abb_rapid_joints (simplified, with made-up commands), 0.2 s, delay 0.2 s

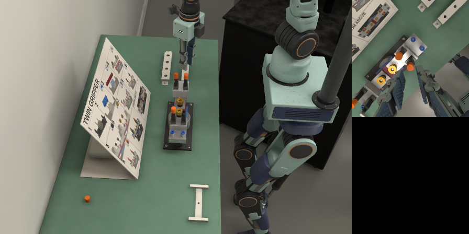R joints -28 3 -23 123 1 54 34, 388 32 236, 1 0 -100, -49 -87 0, 24. Torso joints 418. Base. Camera 360 1154 1144, 4 -69 -73, -100 -7 1
MoveAbsJ [-28.0,3.0,-23.4,122.6,1.2,53.9,33.6], v10, fine, tool0;
g_MoveTo 24.0;
Set_torso [417.7];
Set_base [0.0,0.0,0.0];

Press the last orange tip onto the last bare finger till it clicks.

MoveAbsJ [-28.1,2.4,-23.3,121.4,0.6,56.2,34.1], v30, fine, tool0;
Set_base [0.1,0.1,0.0];
